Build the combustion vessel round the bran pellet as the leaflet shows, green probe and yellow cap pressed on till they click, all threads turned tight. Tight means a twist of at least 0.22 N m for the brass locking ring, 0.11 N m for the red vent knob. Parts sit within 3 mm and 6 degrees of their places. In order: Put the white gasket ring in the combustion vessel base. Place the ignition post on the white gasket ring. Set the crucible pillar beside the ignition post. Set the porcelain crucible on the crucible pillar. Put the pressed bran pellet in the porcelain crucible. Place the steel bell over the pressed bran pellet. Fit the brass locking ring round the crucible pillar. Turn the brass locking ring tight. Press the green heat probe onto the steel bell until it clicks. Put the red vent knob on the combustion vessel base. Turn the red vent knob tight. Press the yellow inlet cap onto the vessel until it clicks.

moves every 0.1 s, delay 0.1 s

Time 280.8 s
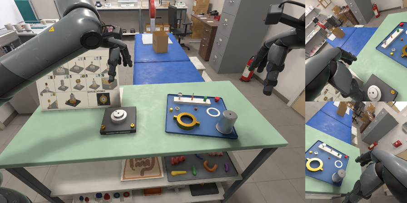C540 R572547333500600499530500595096t517487622i529606624m506607625r482607621e621541255 L472558366501600501470501405096t517513622i529394623m506393625r482393621e396554300 E518539

hold
R500498500 L500498500
R500493500e500494500 L500493500e500494500
R500487500e500487500 L500487500e500487500
R500481499e500481500 L500481499e500481500
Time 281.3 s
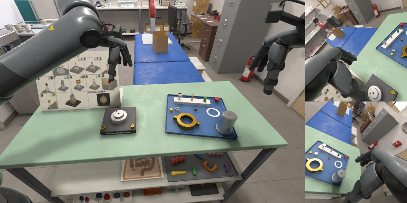C540 R572546333500600499530501595096t517487622i529606624m506607625r482607621e620542255 L472557366501600500470501405096t517513622i529394623m506393625r482393621e396555300 E518539

R500477499e500478500 L500477499e500478500
R500474500e499476501 L500474500e501477501
R500477500e499478501 L500477500e501479501
R500480500e500480500 L500480500e500481500
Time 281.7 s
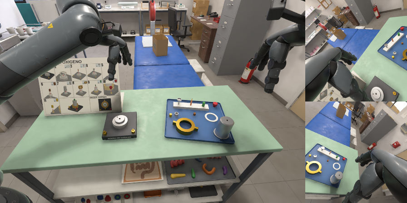C540 R572545333500600500530500595096t517487622i529606624m506607625r482607621e620541255 L472556366501600501470501405096t517513622i529394623m506393625r482393621e396554301 E518539

R500480500e500480500 L500480500e500480500
R500479500e500480500 L500479500e500479500
R500481499e500481500 L500481499e500481500
R500481499e500481500 L500481499e500481500
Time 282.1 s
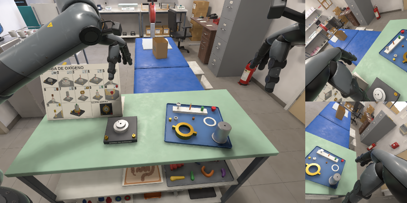C540 R572545333500600499530500595096t517487622i529606624m506607625r482607621e620541255 L472556366501600501470501405096t517513622i529394623m506393625r482393621e396554301 E518539

R500480500e500480500 L500480500e500480500
R500480500e500480500 L500480500e500480500
R500480500e500480500 L500480500e500480500
R500480500e500480500 L500480500e500480500
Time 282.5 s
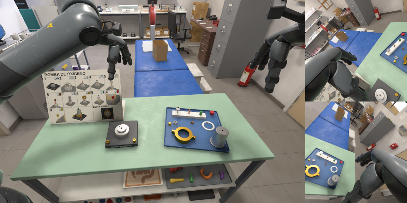C540 R572545333500600499530500595096t517487622i529606624m506607625r482607621e620541255 L472556366501600501470501405096t517513622i529394623m506393625r482393621e396554301 E518539

R500481500e500480500 L500480500e500480500
R500481500e500480500 L500481500e500480499
R500483500e501481499 L500484500e499481498
R500488500e501486499 L500489500e499484498
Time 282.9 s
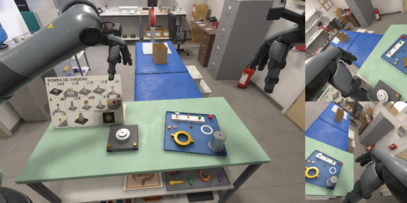C540 R572546333500600499530500595096t517487622i529606624m506607625r482607621e620542255 L472557366501600501470501405096t517513622i529394623m506393625r482393621e396555301 E518539

Re501492498 L500494500
hold
L500500500
hold
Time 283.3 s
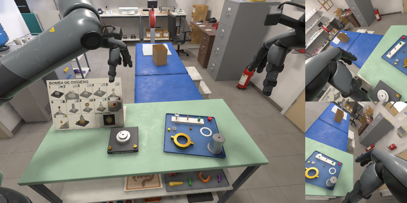C540 R572547333500600500530500595096t517487622i529606624m506607625r482607621e621541255 L472558366501600501470501405096t517513622i529394623m506393625r482393621e396554301 E518539

hold
hold
B504500508
B510500522
L499500502 B517501539
